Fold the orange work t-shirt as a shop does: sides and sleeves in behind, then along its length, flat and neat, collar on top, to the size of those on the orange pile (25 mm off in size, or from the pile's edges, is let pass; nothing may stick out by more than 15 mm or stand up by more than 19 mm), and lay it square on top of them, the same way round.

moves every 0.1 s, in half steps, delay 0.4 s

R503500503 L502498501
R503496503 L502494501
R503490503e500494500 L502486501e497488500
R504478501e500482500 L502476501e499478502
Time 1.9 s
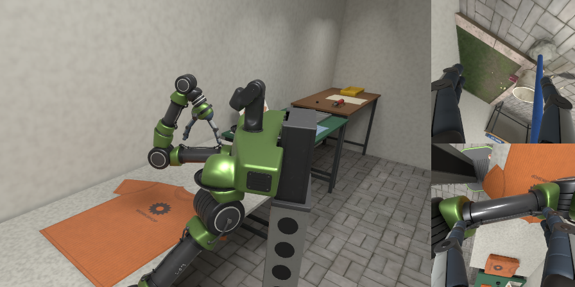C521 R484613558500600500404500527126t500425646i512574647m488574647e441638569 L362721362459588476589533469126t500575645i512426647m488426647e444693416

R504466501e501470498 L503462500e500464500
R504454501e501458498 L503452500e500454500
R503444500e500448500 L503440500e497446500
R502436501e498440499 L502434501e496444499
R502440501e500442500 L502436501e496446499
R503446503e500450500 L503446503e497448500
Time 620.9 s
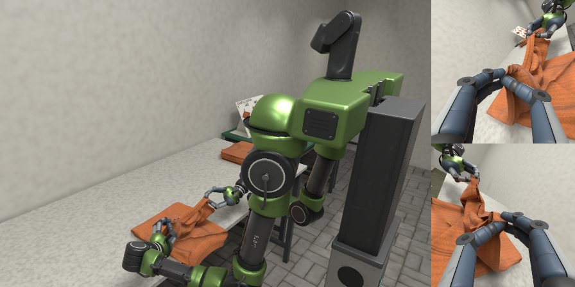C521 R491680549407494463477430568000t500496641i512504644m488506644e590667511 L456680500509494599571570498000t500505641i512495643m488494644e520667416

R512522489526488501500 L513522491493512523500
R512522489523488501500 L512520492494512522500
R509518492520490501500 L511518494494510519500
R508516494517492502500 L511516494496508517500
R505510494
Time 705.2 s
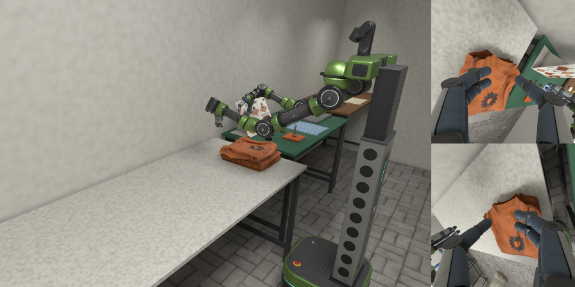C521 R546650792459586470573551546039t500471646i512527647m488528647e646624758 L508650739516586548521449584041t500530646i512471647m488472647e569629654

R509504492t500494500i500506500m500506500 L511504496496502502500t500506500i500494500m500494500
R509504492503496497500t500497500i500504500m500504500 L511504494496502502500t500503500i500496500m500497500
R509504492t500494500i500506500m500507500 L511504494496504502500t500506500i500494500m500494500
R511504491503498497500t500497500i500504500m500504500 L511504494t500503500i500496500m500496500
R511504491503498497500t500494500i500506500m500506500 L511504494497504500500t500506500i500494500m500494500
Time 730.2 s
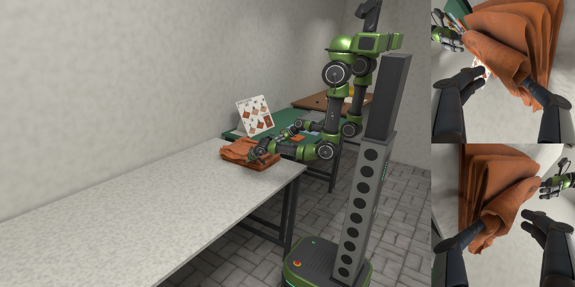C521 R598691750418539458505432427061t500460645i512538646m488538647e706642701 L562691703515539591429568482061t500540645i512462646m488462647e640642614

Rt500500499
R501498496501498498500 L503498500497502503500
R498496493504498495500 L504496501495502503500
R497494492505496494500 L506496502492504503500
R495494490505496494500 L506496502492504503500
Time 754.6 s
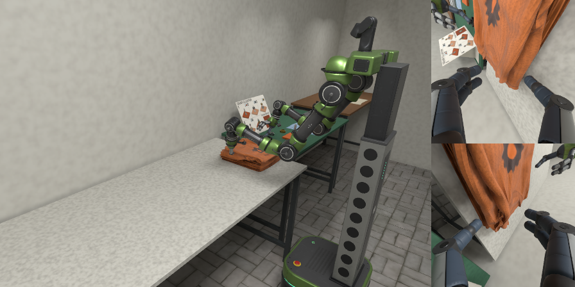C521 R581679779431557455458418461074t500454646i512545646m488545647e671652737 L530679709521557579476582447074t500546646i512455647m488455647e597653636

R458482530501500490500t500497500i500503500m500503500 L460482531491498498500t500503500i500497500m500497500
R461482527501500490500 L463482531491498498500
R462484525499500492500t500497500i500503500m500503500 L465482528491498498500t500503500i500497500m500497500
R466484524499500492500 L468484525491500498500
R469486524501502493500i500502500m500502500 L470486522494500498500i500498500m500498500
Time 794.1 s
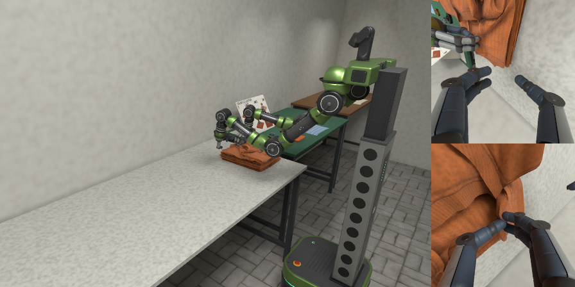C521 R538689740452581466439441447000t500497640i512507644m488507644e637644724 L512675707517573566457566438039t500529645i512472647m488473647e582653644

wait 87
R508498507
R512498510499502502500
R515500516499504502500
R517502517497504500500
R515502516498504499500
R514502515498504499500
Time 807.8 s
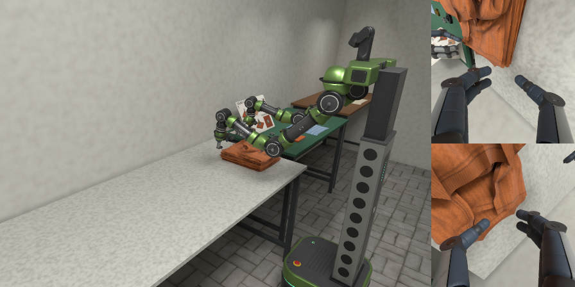C521 R544678761453581466434442453046t500468645i512531647m488531647e636638735 L512675707517573566457566438039t500529645i512472647m488473647e582653644

hold
hold
R501498496503500500500t500502500i500498500m500498500 L526496485499500507500t500498500i500502500m500501500
R501500493504498498500t500509499i500493499m500493499 L547496470498498514500t500493499i500506499m500505499
R501500490507498498500t500502500i500498500m500498500 L567496460497498519500t500498500i500502500m500502500
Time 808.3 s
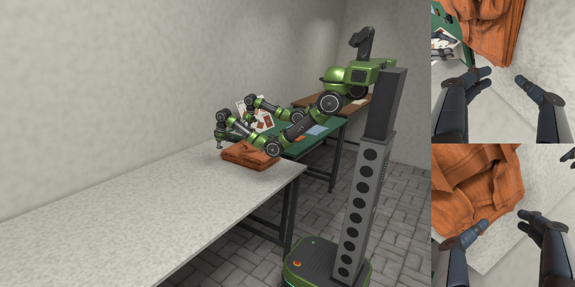C521 R544675763454582466434443452049t500466645i512532647m488533647e635635736 L512675707517573566457566438039t500529645i512472647m488473647e582653644

R502500489507498498500t500511497i500491498m500491498 L569496460499498520500t500490497i500508498m500509498
R500500487507500498500t500501500i500497500m500497500 L570496462497498519500t500499501i500502501m500502501
R500504487507500498500t500506499i500495499m500495499 L568496467497498519500t500495499i500505499m500504499
R499504486507498498500t500500502i500499501m500499501 L567498471497498519500t500501502i500501501m500500501
R499506486507498498500t500505500i500496500m500496500 L566498473499498520500t500495499i500505499m500505499
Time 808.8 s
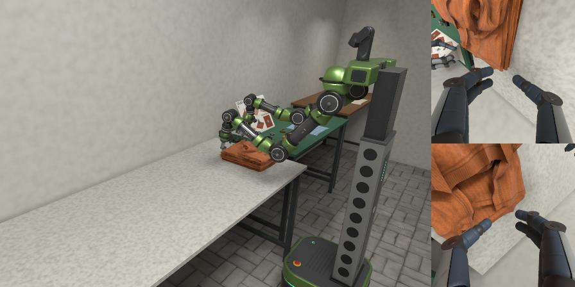C521 R543675761455583468434445450038t500472645i512528646m488528646e634636735 L521675702510575565452561437030t500524644i512476646m488477646e592661640

R499506486505498497500t500515495i500488497m500488497 L565498477499500520500t500499501i500502501m500502501
R500506484505498497500t500503500i500496500m500496500 L562498480499500520500t500495498i500504499m500504499
R499506483507498498500t500502500i500498500m500498500 L560498483497498519500t500486495i500511497m500510497
R499508483507498498500t500506499i500495499m500495499 L559498487497498519500t500500501i500501500m500501500
R497508482507500498500t500499501i500501501m500501501 L557498489497498519500t500496499i500505499m500505499
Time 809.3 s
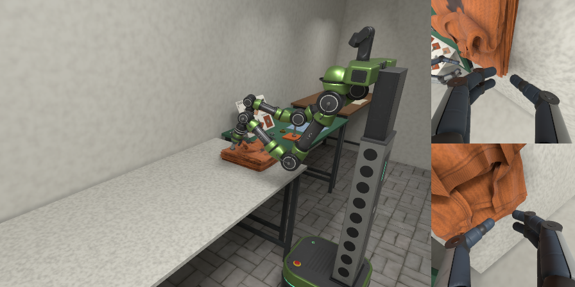C521 R543676759457585471433448447027t500478645i512522646m488522646e634636733 L533675696499577564446553435021t500519645i512481646m488481646e604668635

R499508483507500498500t500506498i500494499m500494499 L558500494497498519500t500504503i500499502m500499502
R499508480507500498500t500498503i500501502m500501502 L560500501496496520500t500499500i500501500m500501500
R498510477508500497500t500502500i500498500m500498500 L565502511493494518500t500491497i500507498m500507498
R497512476508500497500t500511496i500491497m500491497 L573504526491494519500t500501500i500500501m500499500
R495516475511500496500t500502501i500496501m500497501 L579508537491492516500t500494498i500506499m500505499
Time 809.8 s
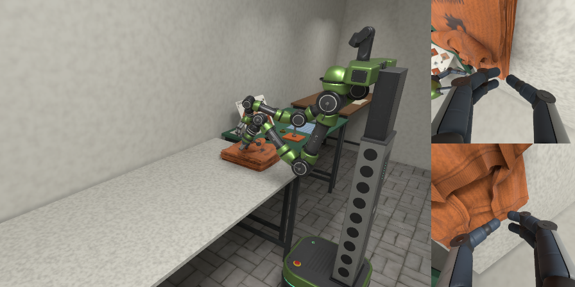C521 R542678756459587475433452444013t500486643i512516645m488516645e633637730 L544674693487577562440544433009t500513643i512487645m488487645e618673629

R494518474510498498500m500498501 L584512546491492516500t500503503i500499502m500499502
R495518475511498496500t500498503i500499502m500500502 L580514551491492516500t500499500i500502499m500501500
R496518478510500498500t500502501i500496500m500497500 L573516553490494518500t500490496i500509496m500509497
R497518479510500498500t500504501i500495500m500496501 L562516551491494516500t500498502i500503501m500503501
R499518483507500498500t500504500i500495500m500496500 L550516546494494513500t500501503
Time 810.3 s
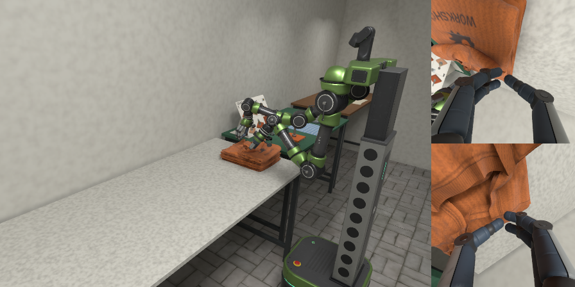C521 R541681751461590481432457441002t500491643i512510645m488511645e633638726 L559676697474578557438532428002t500509643i512491645m488490645e630675624

R499516486507500498500t500503500i500496500m500495500 L537518540496494507500t500501503i500500502m500500502
R500516487t500507497i500495498m500495498 L530522536498496506500t500498499i500502499m500501499
R500516487504500498500t500516491i500488494m500488494 L526524531497498503500t500485492i500512495m500512495
R501516490t500526483i500479488m500480489 L523528525497498503500t500475484i500521489m500520489
R501514493504502498500t500520488i500484491m500484492 L519526521497498503500t500474482i500522487m500521488
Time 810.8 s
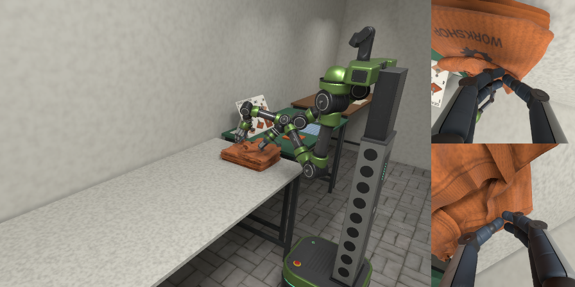C521 R540686747463592486431463438000t500493646i512506647m488507647e632638722 L572679707462577551439520423000t500508645i512494646m488493646e633675623

R501510496t500512494i500490495m500490496 L512520513497498503500t500482488i500516491m500515492
Rt500504498i500496498m500496498 Lt500490494i500509495m500509496
Rt500498501i500501500m500501500 Lt500497499i500503499m500503499
Rt500497501i500501501m500502501 Lt500503501i500498501m500498501
Ri500501501 L503498500t500506503i500496502m500496502
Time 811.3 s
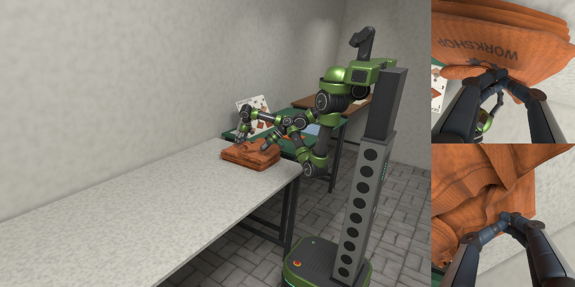C521 R539689745464593489430465437000t500500642i512502645m488502645e631638720 L576685713459577548440517422000t500499641i512500644m488499644e633675626

Lt500505502
Rt500499500 Li500497501m500497501
Lt500504501
Rt500499500 L502498501
hold
Lt500496498i500503498m500504498
Lt500483490i500513493m500514493
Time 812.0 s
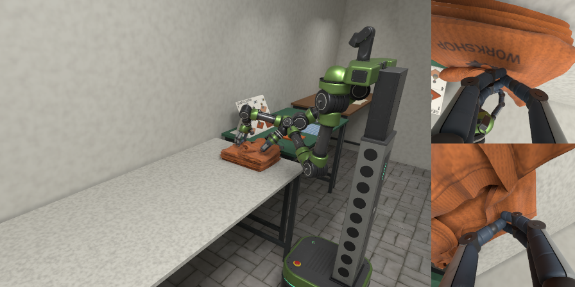C521 R539690745464593490430466437000t500497643i512504646m488505646e631638720 L577686714458577548440516421000t500503643i512497646m488495646e634675626

Lt500474482i500522487m500522487
Lt500480487i500517491m500517491
Lt500490494i500510495m500510495
L503502500t500496498i500504498m500504498
L503506500t500502501i500500501m500499500
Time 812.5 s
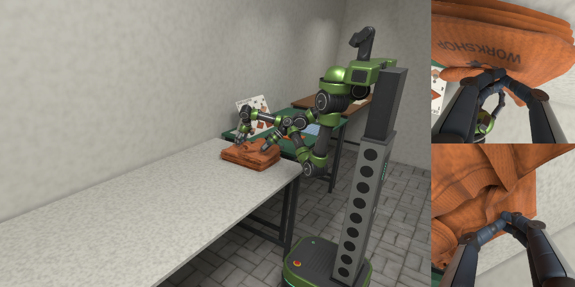C521 R539690745464593490430466437000t500497643i512504646m488505646e631638720 L576685714458577548440516421000t500502641i512497645m488497644e633675626

Ri500501500 L503508500t500508504i500495503m500495503
L501510498t500507503
L501510498i500496501m500496502
L501510498
L503510500t500496498i500504498m500504498
L503510500t500483491i500514493m500514493
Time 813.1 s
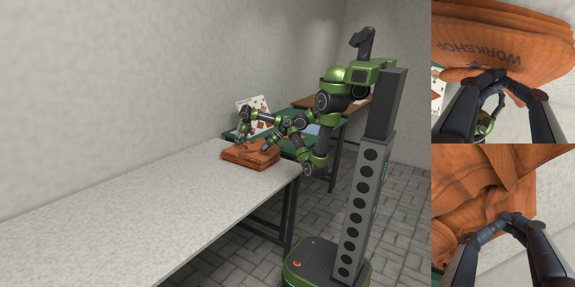C521 R539690745464593490430466437000t500497643i512504646m488505646e631638720 L577686714458577548440516421000t500502641i512497645m488496645e634675626

L503510500t500474483i500523487m500522487
L501510498t500476484i500522487m500521488
L501510498t500480486
L501510498t500481488
L501510498i500518489
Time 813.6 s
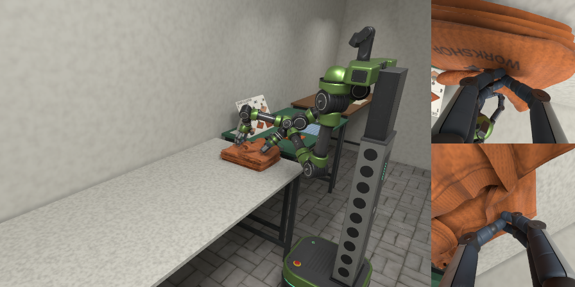C521 R539690745464593490430466437000t500497643i512504646m488505646e631638720 L577689714458577548440516421000t500503641i512497645m488496645e634675625

L501510498t500481488
L501510498t500480488i500519489
L503510500502498501500t500480487
L503508500m500518489
Rm500499500
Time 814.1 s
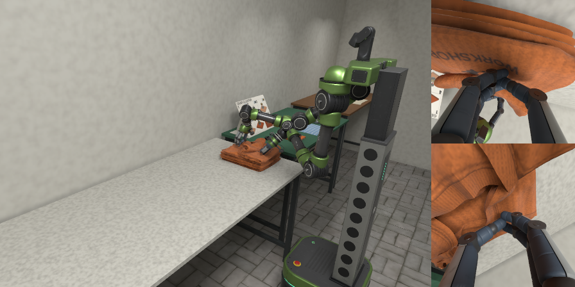C521 R539690745464593490430466437000t500497643i512504646m488505646e631638720 L576691714458577547440516421000t500498639i512500644m488500643e634675624

hold
hold
hold
hold
L500502500
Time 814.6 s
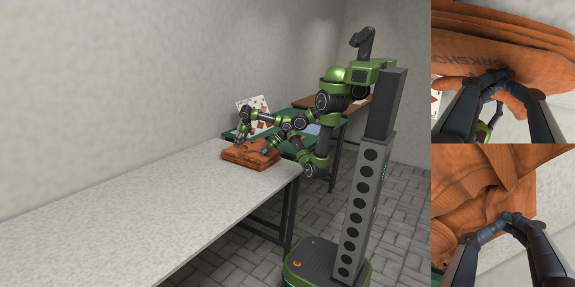C521 R539690745464593490430466437000t500497643i512504646m488505646e631638720 L577693714457577548441516421000t500497640i512500644m488499644e634675623

L500504500
L501506498
L501506498
L501506498
L501506498
L501506498500502500500
L503506500
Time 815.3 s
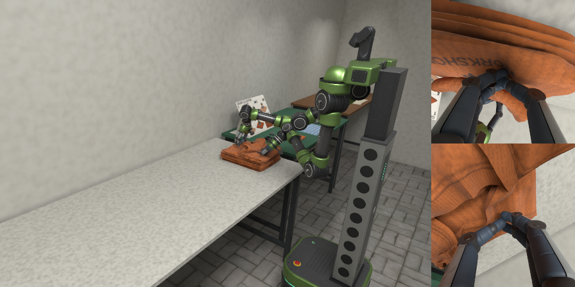C521 R539690745464593490430466437000t500496643i512504646m488504646e631638720 L576694714458577548441516421000t500497639i512500644m488499644e634675623

L501506498
L501508498498500499500
L501510498
L501498498500500500500
L501498498
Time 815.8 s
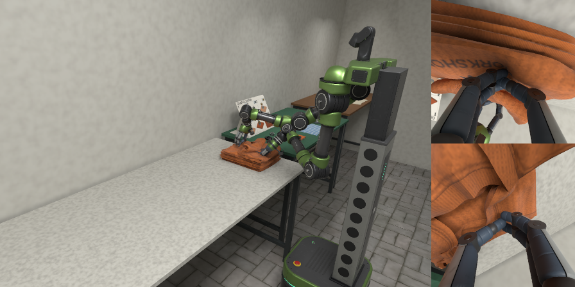C521 R539690745464593490430466437000t500496643i512504646m488504646e631638720 L576695714458577548440516421000t500497640i512500644m488499644e635675622

Rt500499500
hold
hold
Rm500501500
hold
R503502500 L503500500498500499500
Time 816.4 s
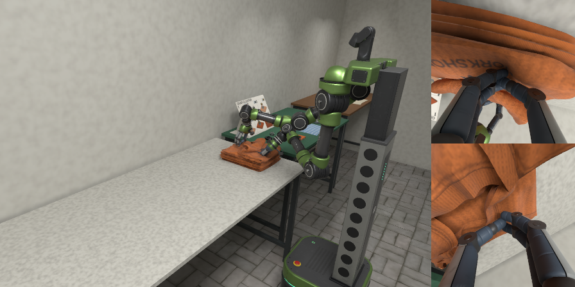C521 R539690745464593490430466437000t500496643i512504646m488504646e631638720 L576695714458577548440517421000t500497639i512500644m488499644e635675622

R503504500
R503508500
R503508497i500499500
R503508497m500500499
R503508497m500499500
R503508500m500499500
R503508500m500500501
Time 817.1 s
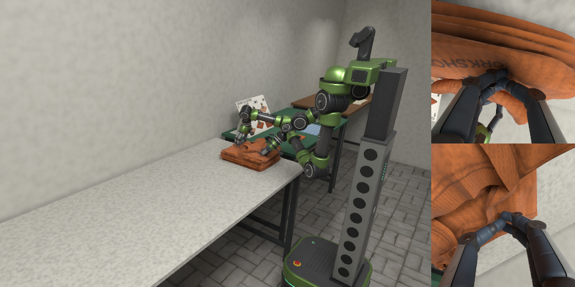C521 R539690745464593490430466437000t500496643i512504646m488504646e631638720 L576695714458577548441516421000t500497639i512500644m488499644e634675623

R503508500
R503508500
R504508498t500508497i500494497m500494497
R504508498t500519489i500485491m500485491
R504508498t500528481i500477486m500477486
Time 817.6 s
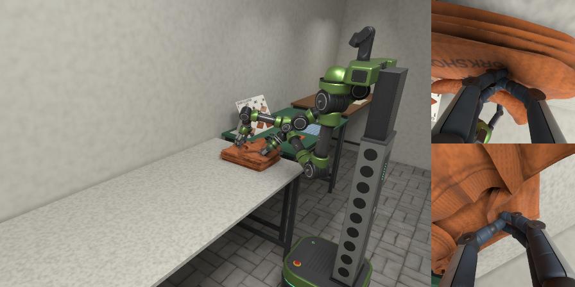C521 R539693745464593490430466437000t500496643i512504646m488504646e632639720 L576695714458577548441516421000t500497639i512500644m488499644e634675623

R501508498
R501508498t500522484m500480488
R501508498t500522485
R503506500
hold
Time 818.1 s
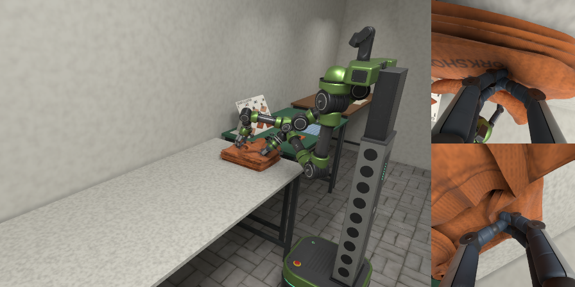C521 R540695745464593490430466437000t500501641i512501644m488501644e632639720 L576695714458577548441516421000t500497639i512500644m488499644e634675623

R503498500
hold
hold
hold
hold
hold
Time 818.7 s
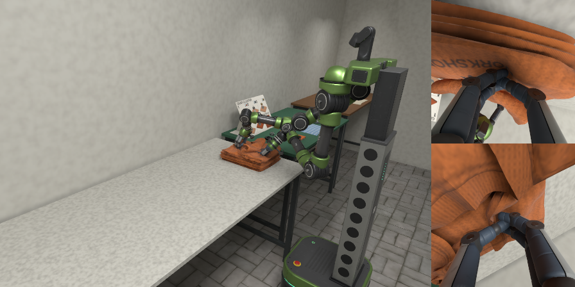C521 R540696745464593490430466437000t500503640i512500644m488500644e632639720 L576695714458577548440516421000t500497639i512500644m488499644e634675623

hold
hold
hold
L501502498
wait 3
R502500501
R500500506
R499500510
R498500511
R498500511
R495500512
R497500513
R497500513
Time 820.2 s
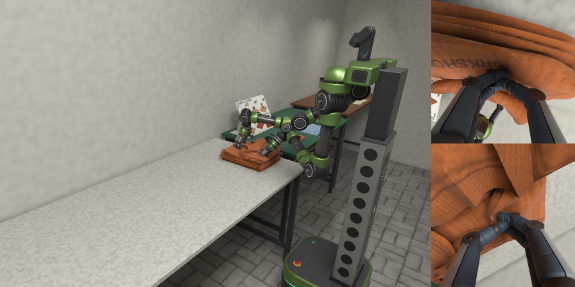C521 R539696746464593490430466437000t500503640i512500644m488500644e632639720 L576695714458577548440516421000t500497639i512500644m488499644e635675623

R497500513
R497500513
R497500513
R495500512
R495500512
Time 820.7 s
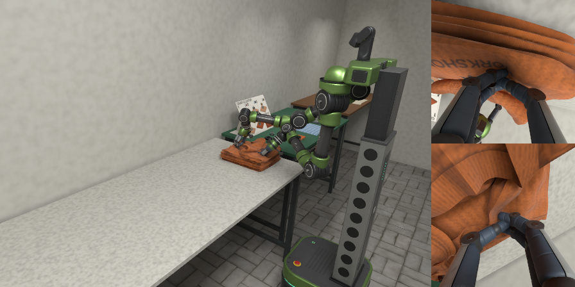C521 R538696748464593489430466437000t500503640i512500644m488500644e630636721 L576695714458577548440516421000t500497639i512500644m488499644e635675623

R496500510
R499500510
hold
R501498498 L501500498
Rt500521485
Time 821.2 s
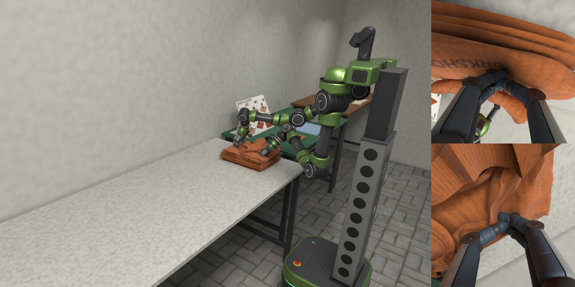C521 R537696751464593489430466437000t500503640i512500644m488500644e629634723 L576695714458577548440516421000t500497639i512500644m488499644e635675623

hold
R503500497
hold
hold
hold
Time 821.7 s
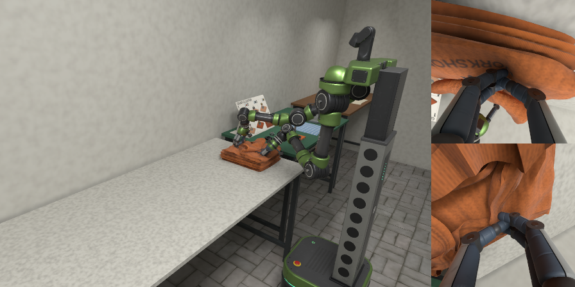C521 R537696751464593490430466437000t500503640i512500644m488500644e628633723 L576695714458577548440516421000t500497639i512500644m488499644e635675623

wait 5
R501492498
R501484498
R501476498
R503470500
R503468497497498503500
R500468494496496505500
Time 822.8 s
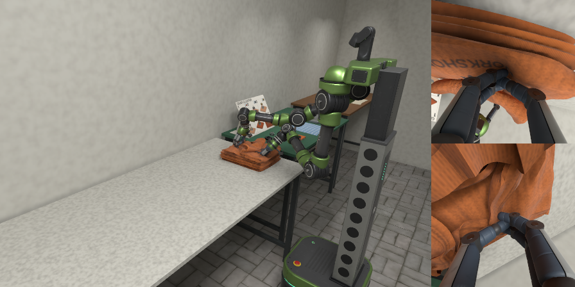C521 R537696751464593490430466437000t500503640i512500644m488500644e629633723 L576695714458577548440516421000t500497639i512500644m488499644e635675623

R496468489495494506500
R493468483495494506500
R491466477495494506500t500516489i500485492m500486492
R488464471495494506500t500511493i500490495m500490495
R486462467495494506500t500505496i500495497m500495497
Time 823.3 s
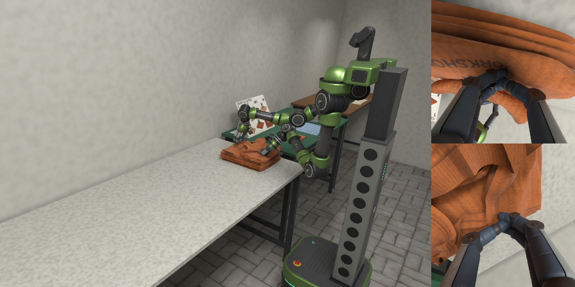C521 R537690750463592488432464437000t500503640i512500644m488500644e629634723 L576695714458577548440516421000t500497639i512500644m488499644e635675623

R485464466495494506500t500500499i500499500m500500499
R489474472t500494502i500504502m500505502
Rt500494503i500504502
Rt500494502m500504502
Ri500503501 L502500501
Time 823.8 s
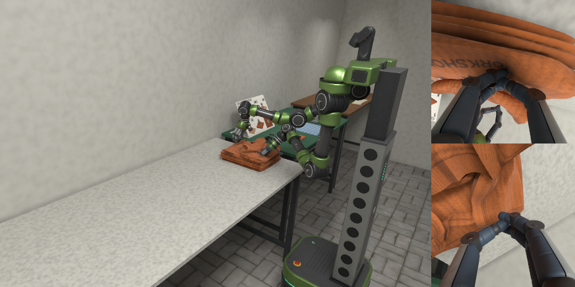C521 R534683745459590483436459435000t500501641i512501644m488501644e629635722 L576695714458577548440516421000t500497639i512500644m488499644e635675623

Ri500504501
Rt500495502m500504501
Rt500495502
L501500498
Rt500494502
R503490500i500504502m500503501e499488502 L501492498e500492500
R503476500i500505502e499474502 L501476498e499476502
R503456500i500502501m500500501e497456503 L503458500e499460502
R503446500t500508496i500493497m500492497e497446503 L503446500e500450503
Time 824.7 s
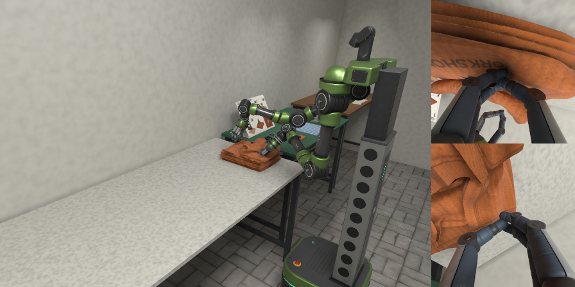C521 R533680742458589481437457435000t500498641i512503645m488506646e629634721 L576695714459578548440516421000t500497639i512500644m488499644e634675623

R503444500t500521488i500483491m500482491e497442503 L503444500e499446502
R503454500t500528482i500476486m500476486e499450502 L503454500e499452502
Rt500520487i500482489m500483489
Rt500511493i500489494m500489494
Rt500505497i500494497m500495497 Lt500486490i500515491m500514492
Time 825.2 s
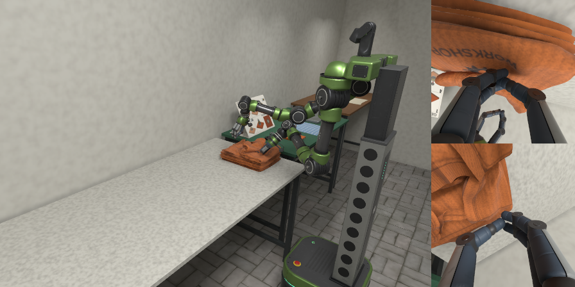C521 R533673742458589481437457435000t500497641i512504646m488504646e629629721 L576688714459578548440516421000t500497639i512500644m488499644e634670623

Rt500499501i500499500m500499500 Lt500491494i500510494m500509495
Rt500493503i500504502m500504502 Lt500497498i500505498m500505498
Rt500492504i500505503m500505503 Lt500502501i500501500m500500501
Rt500493503i500504502m500504502 Lt500508503i500496502m500495502
R508498507 L491488492501502498500t500508503i500496502
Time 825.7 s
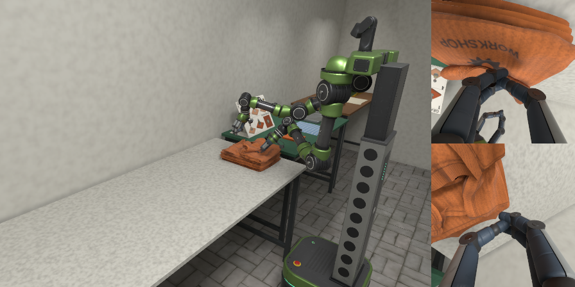C521 R533669743458589481437457435000t500502639i512502644m488502644e629623721 L576684714459578548440516421000t500497640i512500644m488499644e635664623

R516500519500504500500 L473474476501502496500i500496501m500496501
R525502529500506500500t500504498i500496498m500496498 L455460466501504493500
R530502536501508498500t500517491i500485492m500486493 L445454463499506492500
R531504537501508498500t500527483i500477486m500477487 L444456467501506490500
R531504537501510498500t500523485i500480488m500480488 L444460473501506490500t500496498i500504498m500504498
R531506537501510498500t500513492i500487493m500487493 L446466483501506490500t500483491i500514493m500514493
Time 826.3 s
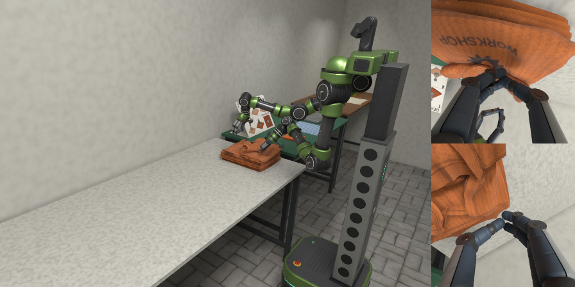C521 R534669744458589481437457435000t500494642i512506647m488507647e629624721 L575682713460578548440517422000t500502641i512497646m488496646e634664622

R530504539500510500500t500507496i500492496m500493496 L450474494499506492500t500474483i500522487m500522487
R531506537500510500500t500501499i500497499m500498499 L454480505498504490500t500478485m500519489
R531506537500508500500t500496502i500502501m500502501 L454486516495504488500t500487492i500513493m500513494
R531508537500508500500t500493503i500504502m500505502 L451490526492502485500t500494496i500507497m500507497
R530508539499508502500t500493503i500504502m500504502 L446494532490502484500t500499500i500502500m500502500
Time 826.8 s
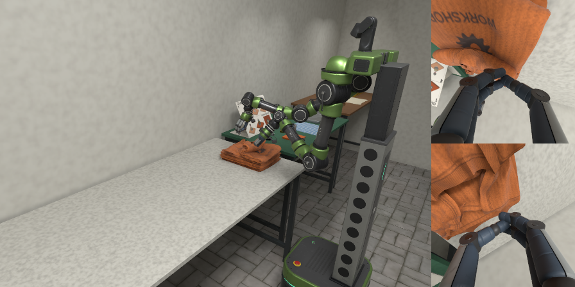C521 R539670752458589485433458439000t500502639i512501644m488501644e633627724 L563674706468580550438522425000t500503641i512497645m488496645e631664625

R531510540499510502500 L442494537490502484500t500505502i500498501m500497501
R530510539500510503500 L442496537489502482500t500508503i500495502m500495502
R529510533500508503500t500504499i500496498m500496498 L445494537489502482500t500507503m500495502
R526512531500508503500t500517491i500486492m500486493 L450494533490502481500
R522510524500508503500t500527482i500477486m500478486 L455496530490502484500m500498501
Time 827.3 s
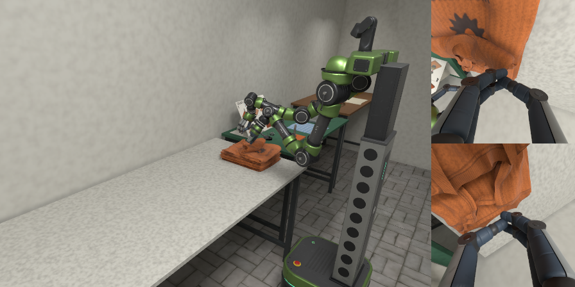C521 R545672760457589487429458444000t500498641i512504646m488505646e637631728 L553672710477585548438525425000t500500640i512498645m488498644e622661636

R519512521500508500500t500523484i500480488m500480488 L462500528490502484500t500489495i500509496m500509496
R517512517500506500500t500513492i500487493m500487493 L468506528489502485500t500503502i500500501m500502501
R515510516500504500500t500507496i500492496m500493497 L474510527489502485500t500504502m500500501
R515512516500504500500t500501500i500497500m500498500 L478516529489502485500t500504503
R514512515499504502500t500496503i500502502m500502502 L482522530489502485500
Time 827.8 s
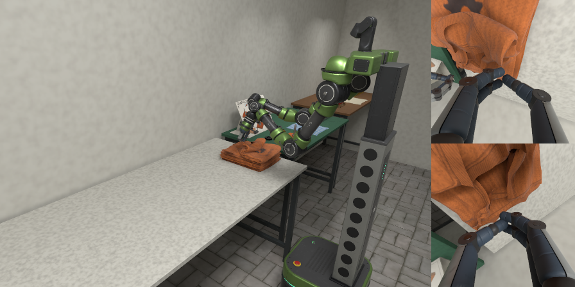C521 R551675767455589490426456449000t500501639i512502644m488502644e641635730 L541671718490590541441528424000t500507643i512494646m488493647e608654649

R512514513499506502500t500493503i500504502m500505502 L485528529489500485500t500499501i500501500m500501500
R512514510t500493503m500504502 L489534531489500485500t500498500
R509514508500504500500t500494502i500503501 L494538532489500485500t500489494i500511495m500511495
R507514504500504500500 L497540531491502487500t500478486i500520489m500520489
R504512501500504500500m500501500 L500534524491502489500t500472480i500525485m500525485
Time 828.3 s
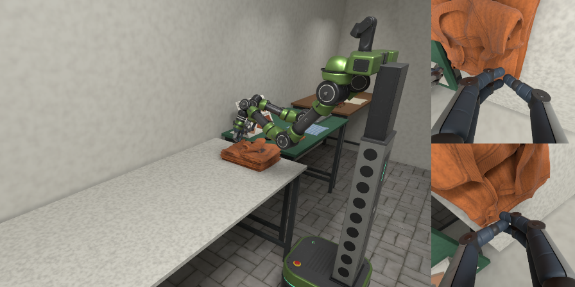C521 R553678771454588491424456452000t500500640i512503646m488503645e643636731 L535674724501594534443528423000t500509645i512494647m488494647e599646658

R503506500t500511495i500491496m500491496 Lt500479486i500518489m500518489
Rt500522486i500481489m500481489 Lt500488493i500511494m500511494
Rt500527482i500477486m500477486 Lt500495497i500505497m500505497
Rt500518489i500484491m500484491 L501498498t500501500i500501500m500501500
Rt500510494i500490495m500491495 Lt500506503i500496502m500496502
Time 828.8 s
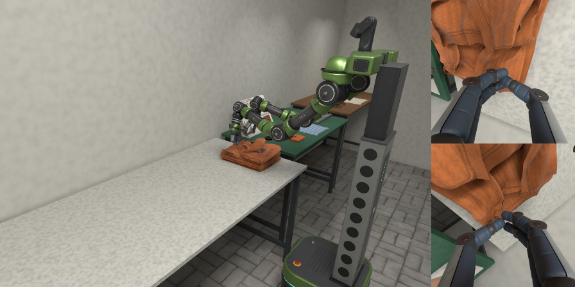C521 R555681773454588492423455454000t500494642i512506647m488507647e645637732 L534682730511596526445528421000t500501641i512501644m488501644e594638665

Rt500503498i500495498m500496498 Lt500506503i500496502m500496502
Rt500498501i500500501m500500501 Lt500506502
R505508494t500492504i500505503m500505503 L504506498i500497501m500497501
R513524485m500505502 L507518498
R517538478 L508530499
R518544476t500494502i500503501 L508534499
